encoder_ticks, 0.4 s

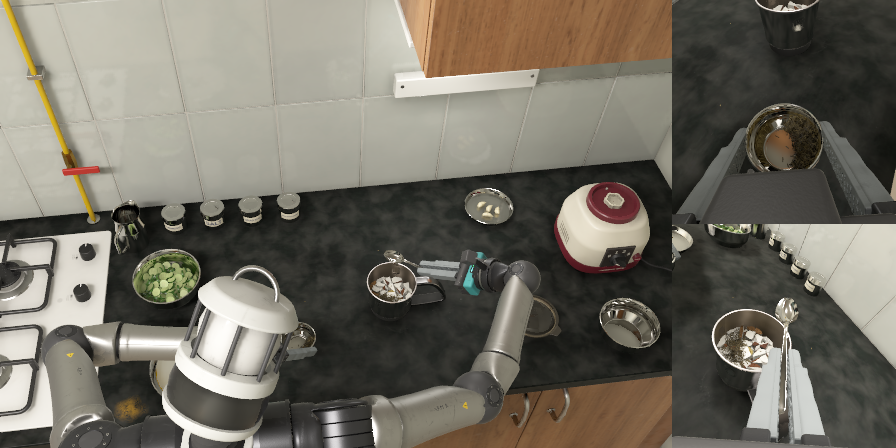R joints 26 59 1 57 110 -84 85, 464 -419 138, 55 68 -48, 83 -50 25, 6. L joints 71 25 -98 120 30 -51 53, 362 -134 76, 39 -63 -67, -85 -53 0, 70. Torso joints 266. Camera -421 -118 1378, 64 -8 -77, -12 -99 0
2341,2716,2057,2700,3302,1093,3016,6,2851,2335,938,3410,2394,1471,2651,70,266

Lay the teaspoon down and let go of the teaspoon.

2282,2728,2083,2762,3314,1117,3055,0,2841,2338,935,3410,2382,1473,2652,61,266
